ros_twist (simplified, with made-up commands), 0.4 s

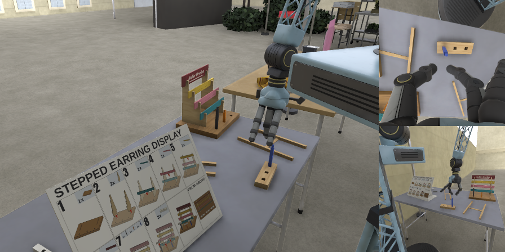R 473 -10 160, -4 4 -100, -60 80 6, 21, tips 0 -24 176, 30 125 157, 0 21 178, -30 125 157. Base. Camera -296 690 662, 81 -39 -44, -43 -90 1

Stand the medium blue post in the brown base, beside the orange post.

twist: {linear: {x: -0.060, y: -0.005, z: -0.014}, angular: {x: 0.01, y: 0.01, z: 0.02}}
gripper: {position: 0.021}
thumb: {thumb_x: 0.000, thumb_y: 0.000, thumb_z: 0.000}
index: {index_x: 0.000, index_y: 0.000, index_z: 0.000}
middle: {middle_x: 0.000, middle_y: 0.000, middle_z: 0.000}
ring: {ring_x: 0.000, ring_y: 0.000, ring_z: 0.000}
cmd_vel: {linear: {x: 0.000, y: 0.000}, angular: {z: 0.000}}
